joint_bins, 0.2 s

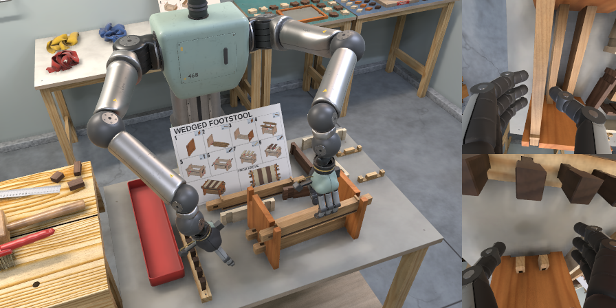R joints 86 26 -114 70 -55 29 -54, 574 -121 915, -19 38 -90, -97 -23 10, 100, tips 0 -60 145, 23 58 147, 0 58 147, -23 58 147. L joints 104 24 -114 78 -73 13 146, 631 181 1049, 5 1 -100, -100 -4 -5, 31, tips 0 24 144, 23 -24 146, 0 -24 147, -23 -24 146. Torso joints 844. Base. Camera 1364 -325 1995, -72 23 -65, 33 94 -3

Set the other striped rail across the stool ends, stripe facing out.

128 128 128 128 128 128 128 203 128 128 128 128 128 128 128 128 128 128 128 128 130 128 129 128 125 129 128 64 128 128 128 128 128 128 128 128 128 128 128 128 128 128 128 128
